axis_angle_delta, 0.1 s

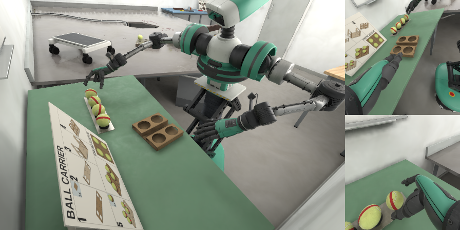R 596 -478 85, 62 34 -70, 48 -88 0, 89, tips 15 -4 125, 24 100 126, 6 102 126, -10 40 66, -22 39 59. L 393 271 114, -26 -14 -96, -62 78 6, 29, tips 55 -104 74, 27 -144 96, 4 -153 102, -18 -145 98, -39 -123 85. Base. Camera 954 477 613, -60 -52 -60, -71 70 10

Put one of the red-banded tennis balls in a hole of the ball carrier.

right position: 2.3 1.4 -2.8; rotation: -0.91 0.38 -0.14 0.2; gripper: 7.1; thumb: 0.0 1.0 0.0; index: 0.0 -0.8 -0.1; middle: 0.0 -1.1 0.0; ring: 0.0 0.0 0.0; little: 0.0 0.0 -0.1
left position: 0.0 0.0 0.0; gripper: 2.9; thumb: 0.0 0.0 0.0; index: 0.1 0.0 -0.1; middle: 0.0 0.0 0.0; ring: 0.0 0.0 0.0; little: 0.0 0.0 0.0
base: 0.0 0.0 0.0
